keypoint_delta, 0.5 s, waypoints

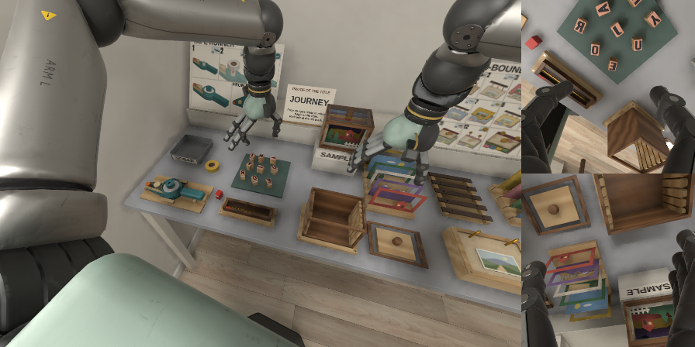R 298 357 330, 0 100 0, -91 0 41, 126, tips 0 -75 145, 23 74 147, 0 74 147, -23 74 147. L -2 400 512, 1 100 0, 91 -1 42, 79, tips 0 53 145, 23 -103 129, 0 -44 147, -23 -103 129. Base. Camera 616, 0 75 67, 100 0 0

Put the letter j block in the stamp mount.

R500500500 L499539509443500521553501486t500485500i500500500m500515500r500500500 B500500500
